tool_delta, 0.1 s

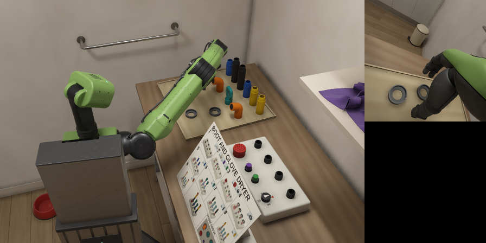R 37 1035 1391, 1 100 -2, -100 1 3, 74, tips 15 2 125, 24 91 125, 7 91 125, -10 40 66. Base. Camera 1187, -1 67 75, 100 2 0

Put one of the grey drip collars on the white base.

R500500500500500500499t500500500i500500500m500500500r500500500 B500500539
